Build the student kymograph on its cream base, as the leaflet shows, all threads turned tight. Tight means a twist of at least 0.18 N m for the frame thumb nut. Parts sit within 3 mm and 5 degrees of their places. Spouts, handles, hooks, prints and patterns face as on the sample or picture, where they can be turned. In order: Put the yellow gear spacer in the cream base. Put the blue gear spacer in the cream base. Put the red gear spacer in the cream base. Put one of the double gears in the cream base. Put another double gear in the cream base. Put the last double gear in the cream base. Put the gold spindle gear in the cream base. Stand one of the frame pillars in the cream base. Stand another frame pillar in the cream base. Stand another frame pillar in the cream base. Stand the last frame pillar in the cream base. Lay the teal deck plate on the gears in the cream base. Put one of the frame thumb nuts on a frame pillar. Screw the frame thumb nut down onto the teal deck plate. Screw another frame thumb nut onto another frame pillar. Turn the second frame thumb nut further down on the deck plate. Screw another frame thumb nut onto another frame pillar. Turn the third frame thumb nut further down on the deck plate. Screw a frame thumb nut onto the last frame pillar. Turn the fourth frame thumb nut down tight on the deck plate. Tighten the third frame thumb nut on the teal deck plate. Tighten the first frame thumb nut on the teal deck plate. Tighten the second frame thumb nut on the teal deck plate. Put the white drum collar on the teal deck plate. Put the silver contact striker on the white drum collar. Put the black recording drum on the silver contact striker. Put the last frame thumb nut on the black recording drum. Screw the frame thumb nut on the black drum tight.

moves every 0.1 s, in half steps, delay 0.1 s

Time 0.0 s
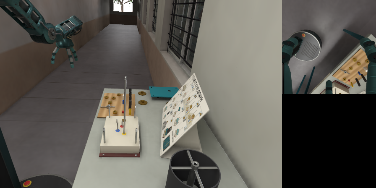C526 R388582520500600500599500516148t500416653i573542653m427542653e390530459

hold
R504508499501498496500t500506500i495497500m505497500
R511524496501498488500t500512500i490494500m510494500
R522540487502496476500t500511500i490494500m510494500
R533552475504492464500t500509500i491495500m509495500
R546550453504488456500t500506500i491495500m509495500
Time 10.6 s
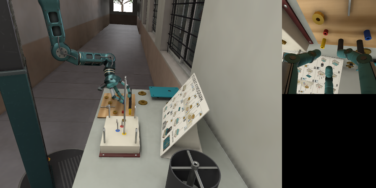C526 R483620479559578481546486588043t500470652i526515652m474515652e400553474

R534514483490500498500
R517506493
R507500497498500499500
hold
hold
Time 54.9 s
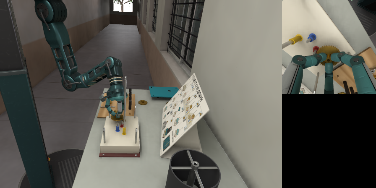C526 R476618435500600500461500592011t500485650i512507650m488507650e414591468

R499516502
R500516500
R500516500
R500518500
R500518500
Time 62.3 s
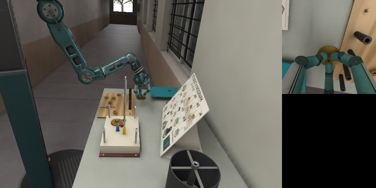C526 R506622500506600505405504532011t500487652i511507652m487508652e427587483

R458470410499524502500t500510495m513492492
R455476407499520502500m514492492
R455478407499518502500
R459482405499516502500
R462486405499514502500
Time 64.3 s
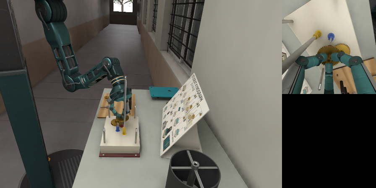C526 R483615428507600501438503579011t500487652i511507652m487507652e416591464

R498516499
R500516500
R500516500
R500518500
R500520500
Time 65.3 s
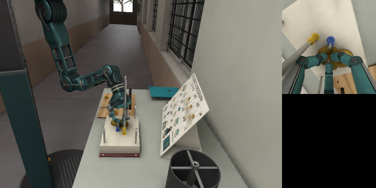C526 R483623428507600501438504579011t500487652i511507651m487507652e412592466

Rm513491492
Rt500508497i491495495m510493495
Rt500503499i497498499m503498499
Rt500499500i501500500m499500500
Ri501501500m499501500
Rt500498500i502501500m499501500
Rt500498500i502501500m498501500
Rt500494499i505503500m496502499
Rt500493500i506504501m495503500
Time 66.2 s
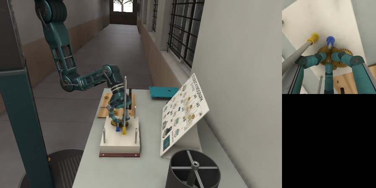C526 R483623428507600501438504579016t500484652i513508651m485509652e412592466

Rt500495500i507504501
Ri506504502m499501501
R500500500i506503502
R500494500i503502501
R500484503t500505498i496498498m506497497
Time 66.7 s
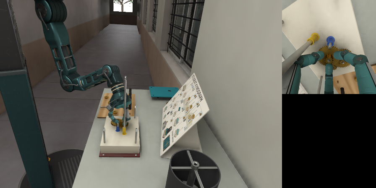C526 R483623428507600501438503579027t500478652i519511652m481511653e413592466

R501472513t500510496i488493495m512493494
R503466527t500512495i484491492m515491492
R504468549t500496502i503502502m495503502
R505472572500498500500
R506476589500492500500
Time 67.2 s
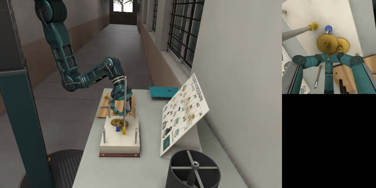C526 R484615436507600501438504579011t500484650i511507649m489506649e414591466

R507480598500488497500
R509484599502478494500
R507486598502468490500
R507490598502464490500
R510494600502464490500
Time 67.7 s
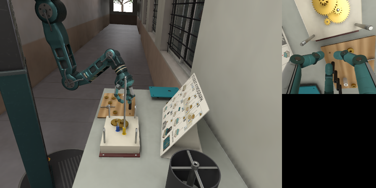C526 R486610462513599502424508565026t500479652i518511652m481511652e412592472

R515496601502466490500
R517500598502470490500
R522502591501472491500
R524502580501474491500
R519500560503478492500
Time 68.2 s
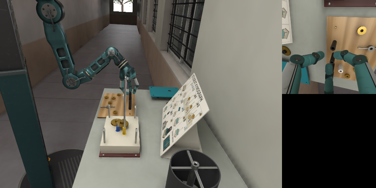C526 R491610490521598508409516538026t500479652i518511652m481511652e410592477

R511502537502484497500
R506500516
R503500507501498498500
hold
hold
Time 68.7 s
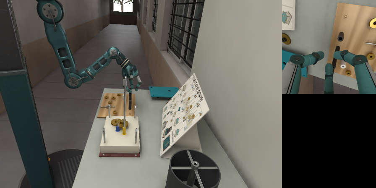C526 R493610496522597510407518532026t500479652i518511652m481511652e411592477

B501500499
B506500491
B516500476
R503502499 B527499459
R507504500 B537498445
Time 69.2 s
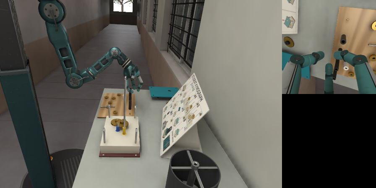C526 R497610492523597510408518536026t500479652i518511652m481511652e414592478

R507504500 B544498436
B547497432
R501500498 B546497431
B543497437
B537498447
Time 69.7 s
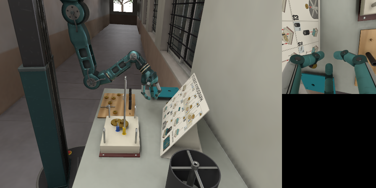C526 R524610472524597504420517557026t500479652i518511652m481511652e437592479

B529499459
B518499474
R496498501 B507500489
R493496503
hold
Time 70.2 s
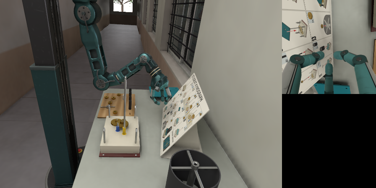C526 R534610461524597501427517566026t500479652i518511652m481511652e451592477

hold
hold
R503500503
R503494513500498500500
R506488528500496502500
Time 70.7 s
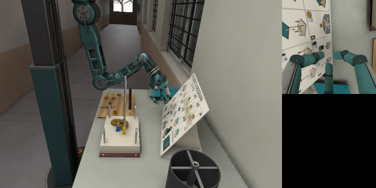C526 R533610462524597501426517565026t500479652i518511652m481511652e450592477

R514478550499492504500
R519470572501488504500
R525464585501486504500
R525462591501486506500
R525462593501486506500
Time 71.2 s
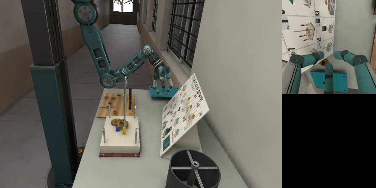C526 R539602482520598503419515557026t500479652i518511652m481511652e462589482

R525462593501486504500
R527468594501488504500
R531476593501490504500
R538492590502492502500
R544508581502494502500
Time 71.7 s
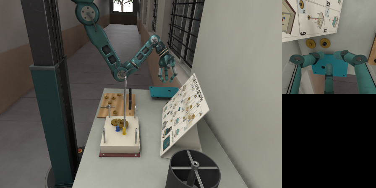C526 R546594505516599505414511549026t500479652i518511652m481511652e473583492

R553528567502494502500
R562542552502494502500
R570556538502494500500
R576564529502492500500
R577566525502492500500
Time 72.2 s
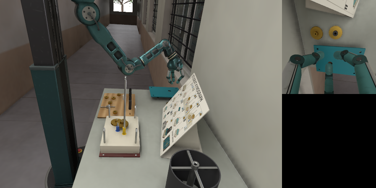C526 R564607521512599507410508543026t500479652i518511652m481511652e484575500

R577566523502492500500
R569564513502494500500
R559558501502494500500
R538546475
R518534455500498498500
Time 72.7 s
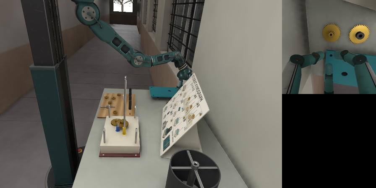C526 R580622523510599508408506538026t500479652i518511652m481511652e496564501

R502524451
R496512462
R496504479
hold
hold
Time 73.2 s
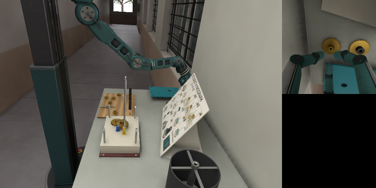C526 R580626515510599508407507537026t500479652i518511652m481511652e495567497

hold
R500510500
R498520498
R498534498
R498544498
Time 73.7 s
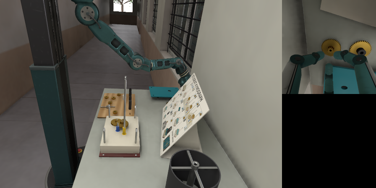C526 R580629515510599508408507537026t500479652i518511652m481511652e495567497

R500540498
R500532498
R500522500
R500514500
hold
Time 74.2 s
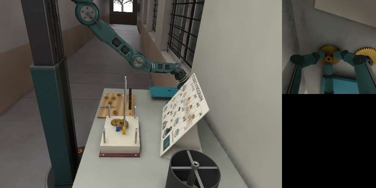C526 R580638514510599508407507537026t500479652i518510652m481511652e496565497

hold
Rt500503500i499499501m502499501
Rt500505500i497498501m504498501
Rt500505500m504498500
Rt500505500i496498500m505497499
Rt500505500i496497500m505497499
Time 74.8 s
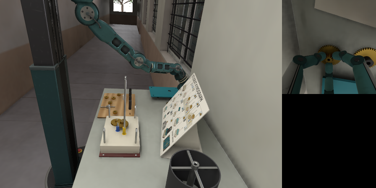C526 R580638514510599508408507537017t500484652i515508652m485509653e496565497

Rt500505500i496498500m505497500
Rt500500499i496498500m500500499
Rt500504497i495497497m505497497
Rt500508495i491495494m510494493
Rt500512494i488493492m515491492
Rm514492492
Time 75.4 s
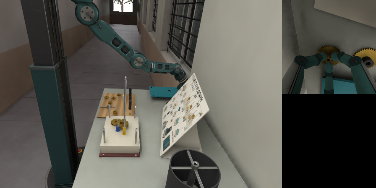C526 R580638514510599508408507537011t500486652i512507652m487507652e496565497

R500490500t500511495m513492493
R500478502
R498460508500504500500
R497444516500508500500
R492438539500520500500
